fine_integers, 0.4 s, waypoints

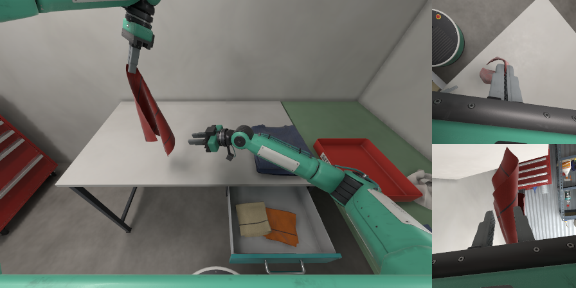R 614 94 1019, 29 91 -31, -95 30 0, 29. L 654 264 1284, -27 38 -89, 80 60 2, 2. Base. Head 0 45. Camera 138 0 1469, 70 0 -71, 0 -100 0
61422,9426,101913,-11759,15946,8455,2910,65449,26428,128383,-11967,-24186,-3141,187,0,0,0,10,7849

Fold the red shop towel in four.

61434,9430,101954,-11764,15946,8449,2910,64572,26154,128497,-9230,-26098,-1939,0,12,3,0,10,7861
